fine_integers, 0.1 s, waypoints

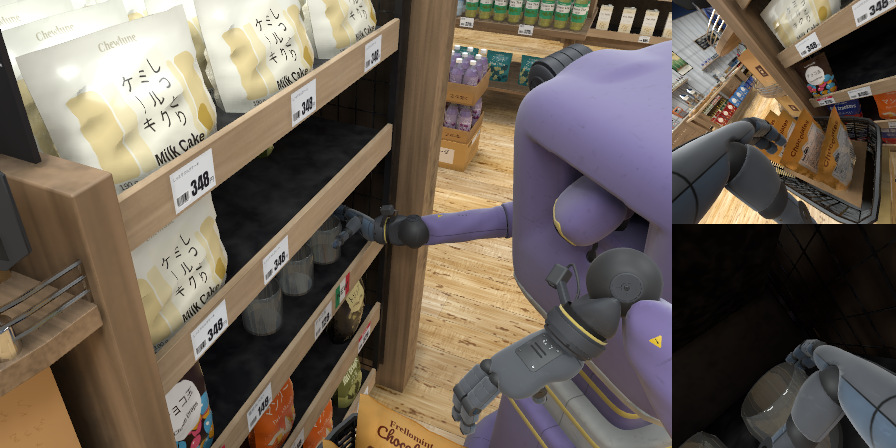R 468 -483 68, 98 1 -21, 1 -100 1, 83, tips 17 -25 97, 26 102 100, 7 102 100. L 466 189 255, 0 0 -100, -100 0 0, 83, tips 17 11 104, 26 -92 107, 7 -92 107. Camera 799 542 808, -27 -78 -56, -95 32 1
46809,-48296,6830,24358,234,19772,8260,1678,-2479,9657,2632,10226,10049,718,10226,10049,46649,18915,25483,22219,-22199,63,8260,1676,1078,10424,2632,-9177,10656,718,-9177,10656

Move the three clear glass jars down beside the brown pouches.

43946,-48199,6706,24304,257,19847,8260,1709,-3127,8928,2632,11316,9128,718,11271,9200,46621,18912,25499,22222,-22213,-26,8260,1675,1076,10425,2632,-9175,10657,718,-9175,10657
